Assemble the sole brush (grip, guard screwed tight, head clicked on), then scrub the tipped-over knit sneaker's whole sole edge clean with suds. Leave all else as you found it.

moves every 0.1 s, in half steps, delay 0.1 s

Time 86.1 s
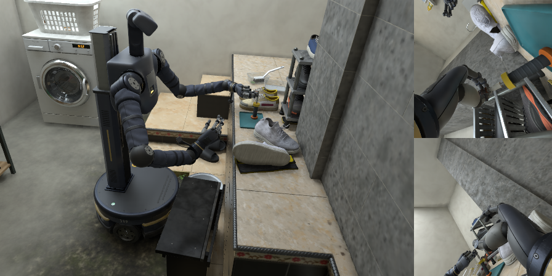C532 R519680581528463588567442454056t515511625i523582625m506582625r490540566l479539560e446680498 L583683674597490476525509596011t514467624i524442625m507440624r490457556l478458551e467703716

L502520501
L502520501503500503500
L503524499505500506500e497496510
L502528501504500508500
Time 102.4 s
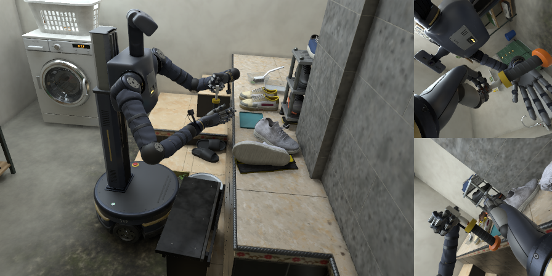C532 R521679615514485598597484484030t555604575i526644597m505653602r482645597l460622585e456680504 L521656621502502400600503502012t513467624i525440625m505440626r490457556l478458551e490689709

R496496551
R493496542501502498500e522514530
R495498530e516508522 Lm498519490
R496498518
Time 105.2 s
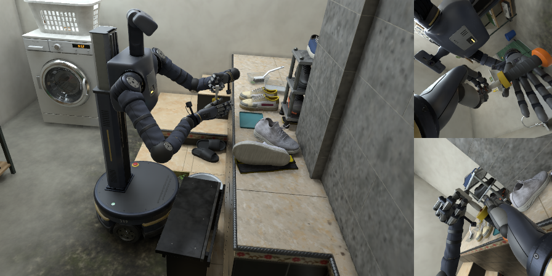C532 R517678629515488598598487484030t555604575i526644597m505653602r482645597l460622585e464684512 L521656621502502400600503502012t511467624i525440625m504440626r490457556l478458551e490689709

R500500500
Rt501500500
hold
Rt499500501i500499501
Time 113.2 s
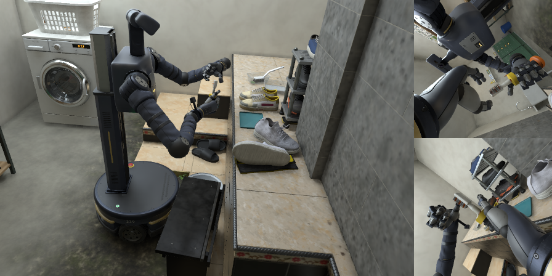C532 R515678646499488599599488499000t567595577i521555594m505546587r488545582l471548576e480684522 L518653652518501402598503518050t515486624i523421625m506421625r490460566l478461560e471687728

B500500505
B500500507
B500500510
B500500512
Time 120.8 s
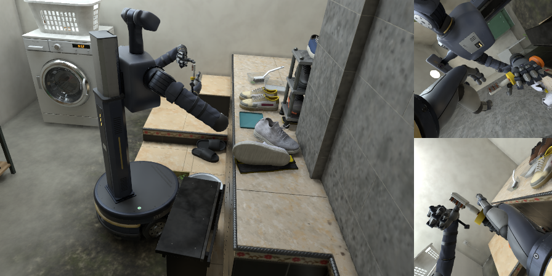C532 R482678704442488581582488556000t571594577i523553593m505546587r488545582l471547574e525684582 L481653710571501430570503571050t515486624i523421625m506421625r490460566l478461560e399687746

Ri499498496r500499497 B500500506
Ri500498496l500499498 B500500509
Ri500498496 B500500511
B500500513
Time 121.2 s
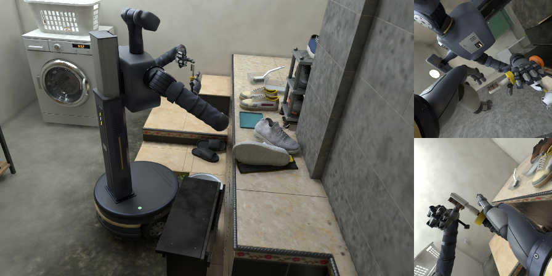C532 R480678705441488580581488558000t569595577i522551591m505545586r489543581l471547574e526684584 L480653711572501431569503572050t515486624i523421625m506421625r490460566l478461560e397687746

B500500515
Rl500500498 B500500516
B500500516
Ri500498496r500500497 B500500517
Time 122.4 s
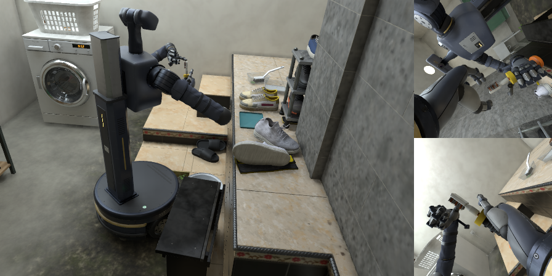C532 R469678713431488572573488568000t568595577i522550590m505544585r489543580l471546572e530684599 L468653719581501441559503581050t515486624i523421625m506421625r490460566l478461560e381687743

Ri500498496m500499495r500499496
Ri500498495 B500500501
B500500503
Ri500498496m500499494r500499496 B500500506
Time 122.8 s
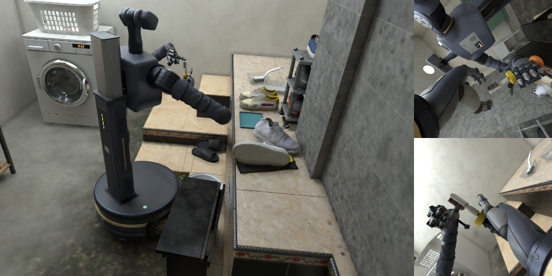C532 R468678714431488571572488568000t568595577i522549590m505543585r489542580l471546572e530684600 L467653720581501442558503581050t515486624i523421625m506421625r490460566l478461560e380687743

Rm500499495 B500500510
Rm500500497r500500497 B500500512
Rm500500496r500500497 B500500513
Ri500498495 B500500514
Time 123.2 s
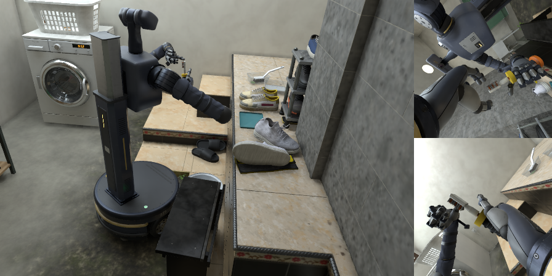C532 R466678715429488569570488570000t567596577i522548590m505543585r489542580l471546572e531684604 L464653721583501444556503583050t515486624i523421625m506421625r490460566l478461560e377687742

B500500516
Rm500499494r500499496 B500500517
Rm500500496r500500497 B500500517
Rm500500495 B500500516
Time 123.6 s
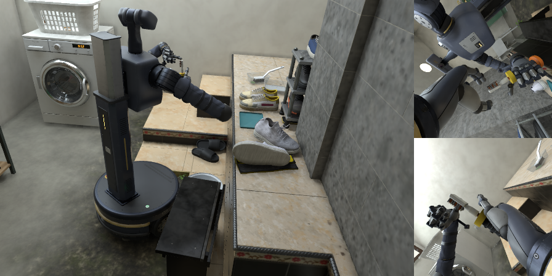C532 R462678718426488566567488573000t567596577i522548590m505543585r489542580l471546572e531684609 L460653724585501448552503585050t515486624i523421625m506421625r490460566l478461560e371687740

Ri500497495m500499493r500499495 B500500516
Ri500498496m500499494r500499496 B500500515
Ri500498495m500500495 B500500513
Rm500500495 B500500511
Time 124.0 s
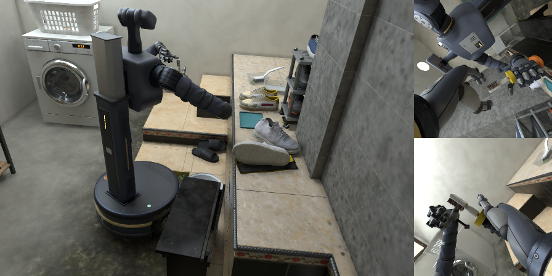C532 R457678721422488562563488577000t567596577i521547590m505542585r489541580l471546572e532684615 L455653726588501452548503588050t515486624i523421625m506421625r490460566l478461560e366687739

Ri500498495m500499493r500499495 B500500509
Rm500499494 B500500506
Rm500500496r500500497 B500500503
Rm500500495r500500496 B500500502
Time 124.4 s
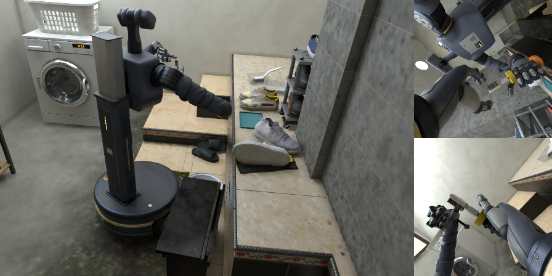C532 R454678722421488560561488578000t567596577i521547590m505542585r489541579l471546572e532684619 L452653728589501454546503589050t515486624i523421625m506421625r490460566l478461560e363687737

Ri500498495m500499493r500499495 B500500502
B500500504
B500500507
B500500510
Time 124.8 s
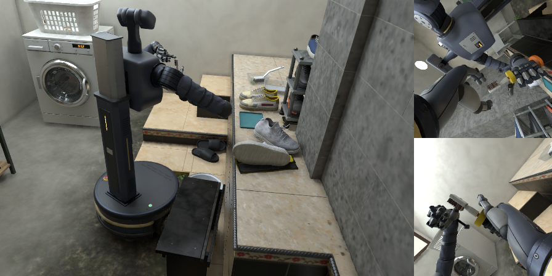C532 R453678722420488559560488579000t567596577i521547590m505541584r489540579l471545572e532684620 L451653728589501455545503589050t515486624i523421625m506421625r490460566l478461560e362687737

Ri500498495 B500500512
B500500513
B500500514
B500500516
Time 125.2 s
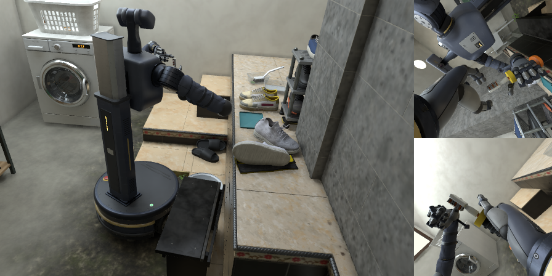C532 R450678724418488557558488581000t567596577i521547590m505541584r489540579l471545572e532684624 L447653729591501458542503591050t515486624i523421625m506421625r490460566l478461560e358687735

B500500517
B500500517
B500500516
B500500515
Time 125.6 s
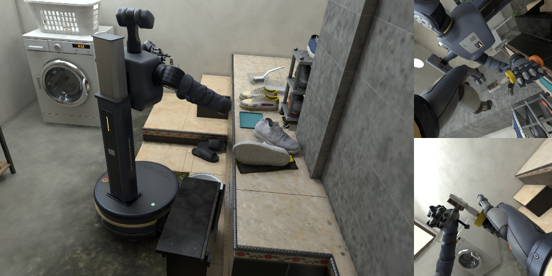C532 R445678726416488552554488584000t567596577i521547590m505541584r489540579l471545572e532684630 L442653731593501463537503593050t515486624i523421625m506421625r490460566l478461560e352687733

B500500514
B500500513
B500500511
B500500509
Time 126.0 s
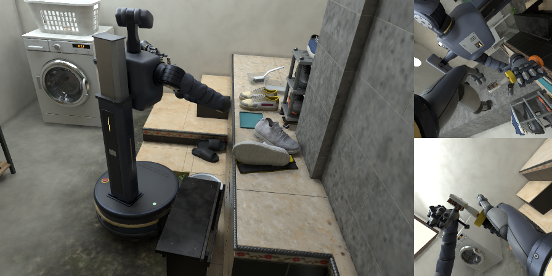C532 R440678727413488549550488586000t567596577i521547590m505541584r489540579l471545572e532684636 L437653733594501467533503594050t515486624i523421625m506421625r490460566l478461560e347687730

B500500506
B500500504
B500500503
B500500507
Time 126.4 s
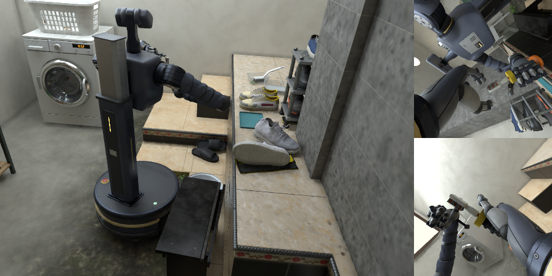C532 R438678728412488547548488587000t567596577i521547590m505541584r489540579l471545572e531684638 L435653733595501469531503595050t515486624i523421625m506421625r490460566l478461560e345687729

B500500514
L498498500 B500500517
B500500513
hold
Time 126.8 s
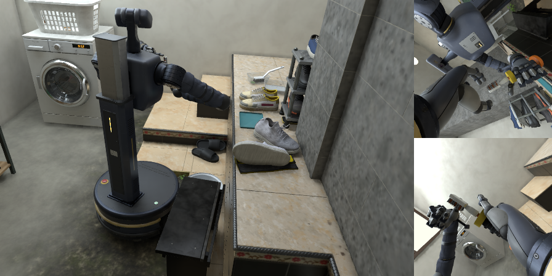C532 R435678729411488544545488588000t567596577i521547590m505541584r489540579l471545572e531684642 L431652734596501472528503596050t515486624i523421625m506421625r490460566l478461560e342687727

hold
hold
hold
hold
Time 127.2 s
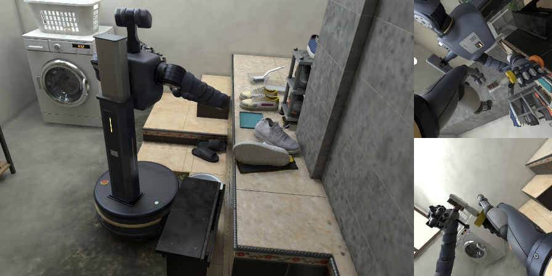C532 R433678729410488543544488589000t567596577i521547590m505541584r489540579l471545572e530684644 L430652734596501473527503596050t515486624i523421625m506421625r490460566l478461560e340687726

hold
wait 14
E496500
E478502
E450506
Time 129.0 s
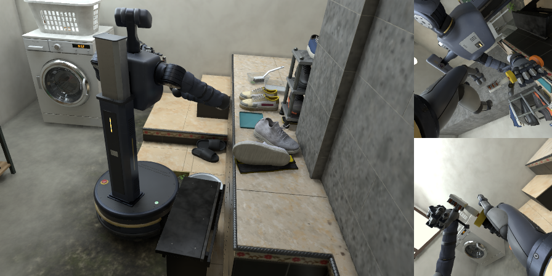C532 R434678729410488543544488589000t567596577i521547590m505541584r489540579l471545572e530684644 L430652734596501473527503596050t515486624i523421625m506421625r490460566l478461560e341687726

E417509
E387512
E364515
E351516
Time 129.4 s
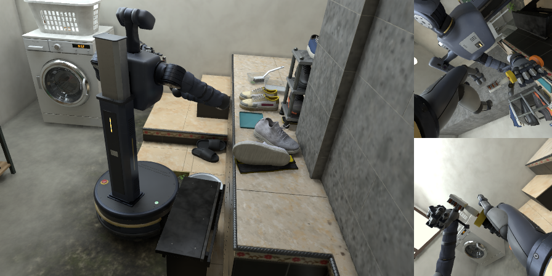C532 R434678729410488543544488589000t567596577i521547590m505541584r489540579l471545572e530684644 L430652734596501473527503596050t515486624i523421625m506421625r490460566l478461560e341687726

E349516
E358515
E378513
E407510
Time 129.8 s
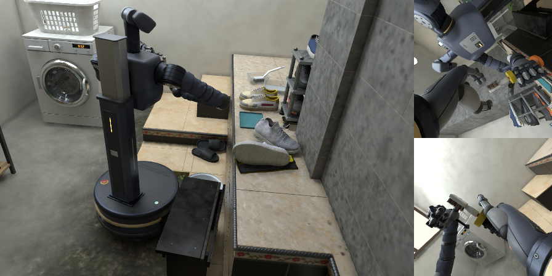C532 R434678729410488543544488589000t567596577i521547590m505541584r489540579l471545572e530684644 L430652734596501473527503596050t515486624i523421625m506421625r490460566l478461560e341687726

E443507
hold
hold
hold
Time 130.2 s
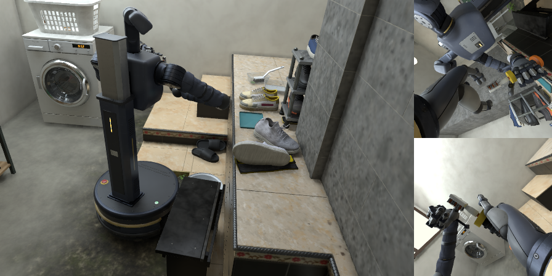C532 R434678729410488543544488589000t567596577i521547590m505541584r489540579l471545572e530684644 L430652734596501473527503596050t515486624i523421625m506421625r490460566l478461560e341687726

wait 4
Rm500500494
Ri500498496r500500496 B498500500
B496500500
B495500500
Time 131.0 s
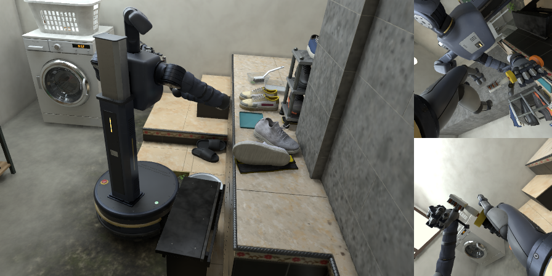C532 R434678729410488543544488589000t567596577i521547590m505541584r489540579l471545572e530684643 L430652734596501473527503596050t515486624i523421625m506421625r490460566l478461560e340687726

B494500500
B493500500
B492500500
B491500500
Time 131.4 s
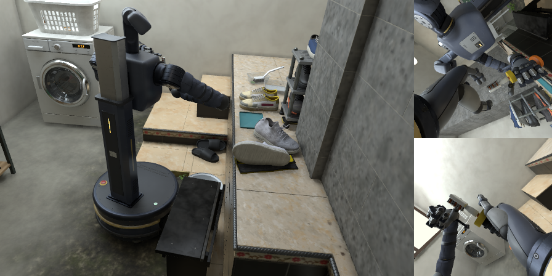C532 R432678727410488543544488589000t567596577i521547590m505541584r489540580l471545572e529684641 L429652732596501473527503596050t515486624i523421625m506421625r490460566l478461560e339687723

B490500500
B489500500
B489500500
B490500500
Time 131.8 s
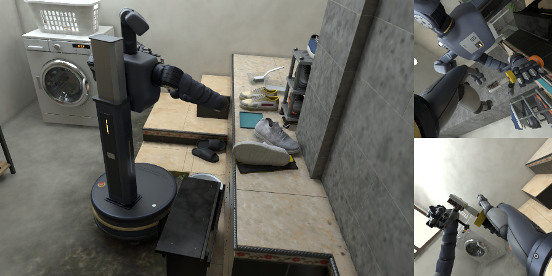C532 R431678723410488543544488589000t567596577i521547590m505541584r489540580l471545572e527684637 L427652728596501473527503596050t515486624i523421625m506421625r490460566l478461560e338687720

B491500500
B491500500
B491500500
B493500500
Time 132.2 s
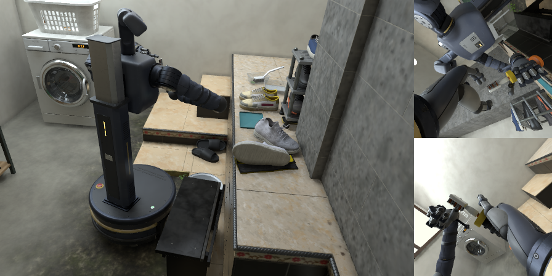C532 R429678719410488543544488589000t567596577i521547590m505541584r489540580l471545572e526684633 L425652724596501473527503596050t515486624i523421625m506421625r490460566l478461560e336687716

B494500500
B495500500
B496500500
hold
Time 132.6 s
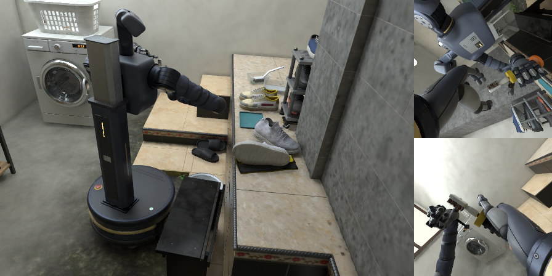C532 R428678716410488543544488589000t567596577i521547590m505541584r489540580l471545572e525684631 L424652721596501473527503596050t515486624i523421625m506421625r490460566l478461560e335687713

hold
B497500500
B494500500
B494500500
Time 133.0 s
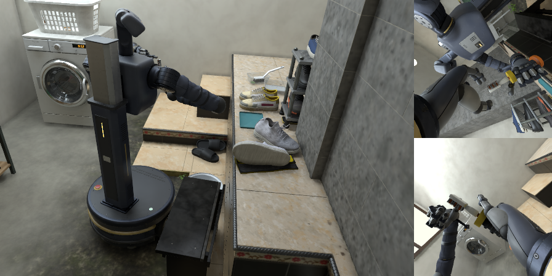C532 R427678716410488543544488589000t567596577i521547590m505541584r489540580l471545572e524684630 L424653721596501473527503596050t515486624i523421625m506421625r490460566l478461560e334687712

hold
B499500501
B500500503
B500500506
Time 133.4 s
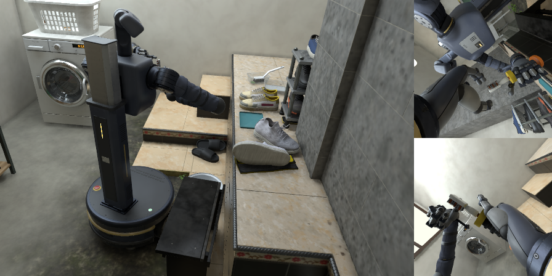C532 R427678714410488543544488589000t566596577i521547590m505541584r489540580l471545572e523684628 L423652719596501473527503596050t515486624i523421625m506421625r490460566l478461560e334687711

B500500509
B500500511
B500500513
B500500514
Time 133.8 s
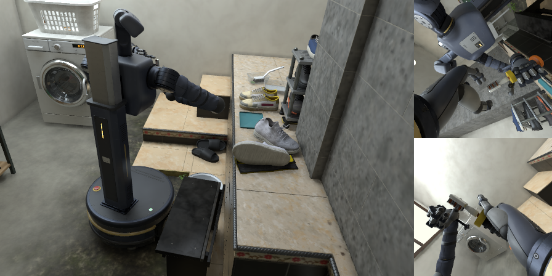C532 R424678714409488541542488590000t566596578i521547590m505541584r489540580l471545572e523684631 L420652719597501475525503597050t515486624i523421625m506421625r490460566l478461560e331687709

B500500515
B500500516
B500500517
B500500517
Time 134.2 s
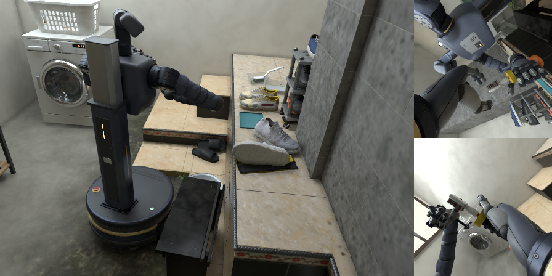C532 R419678715408488537538488592000t566596578i521547590m505541584r489540580l471545572e522684637 L415652720598501480520503598050t515486624i523421625m506421625r490460566l478461560e327687706

B500500516
B500500515
B500500514
B500500512
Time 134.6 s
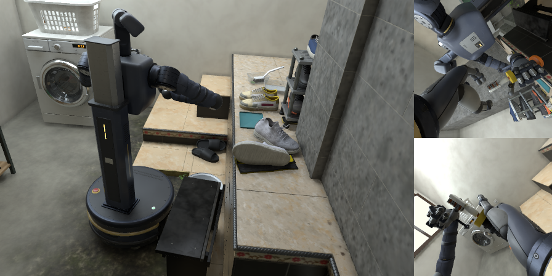C532 R414678716406488532533488593000t566596578i521547590m505541584r489540580l471545572e520684643 L410652721599501484516503599050t515486624i523421625m506421625r490460566l478461560e322687702

B500500510
B500500507
B500500505
hold
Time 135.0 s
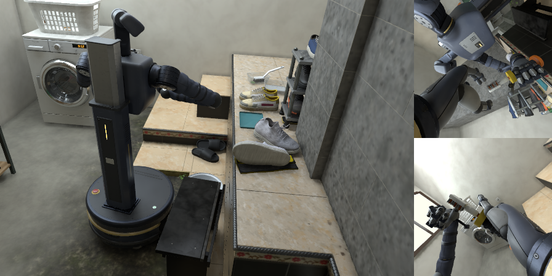C532 R410678716405488529530488594000t566596578i521547590m505541584r489540580l471545572e519684646 L406652721599501488512503599050t515486624i523421625m506421625r490460566l478461560e319687700

B500500502
B500500505
B500500510
B500500513
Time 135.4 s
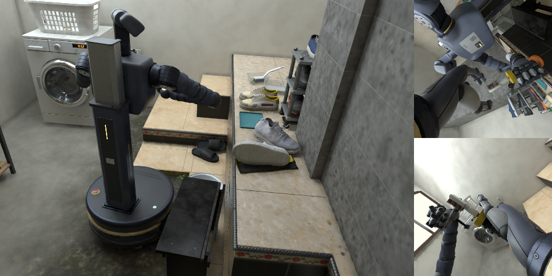C532 R409678717405488528529488595000t566596578i521547590m505541584r489540580l471545572e519684648 L405652721599501489511503599050t515486624i523421625m506421625r490460566l478461560e318687699

B500500514
B500500513
B500500510
B500500506
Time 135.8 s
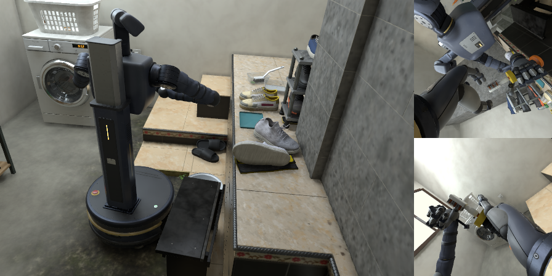C532 R405678717404488524526488596000t566596578i521547590m505541584r489540580l471545572e517684652 L400652721600501493507503600050t515486624i523421625m506421625r490460566l478461560e314687695

hold
hold
hold
B500500500
B501500502
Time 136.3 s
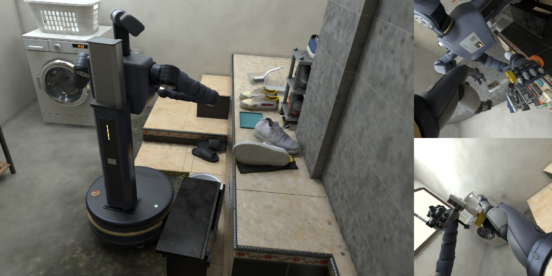C532 R404678717403488523525488596000t566596578i521547590m505541584r489540580l471545572e516684654 L399652721600501494506503600050t515486624i523421625m506421625r490460566l478461560e313687694

B503500504
B505500506
B506500507
B507500508
